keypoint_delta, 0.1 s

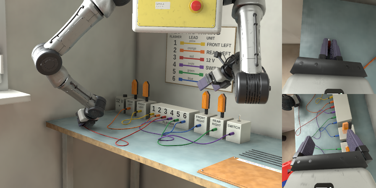R 292 229 1591, -59 61 53, 72 12 68, 94. L -267 433 1730, -49 56 67, 81 0 59, 11. Base. Camera 456, 0 17 99, 100 -2 0

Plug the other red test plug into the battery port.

L500483502492500493509500505 B500500500
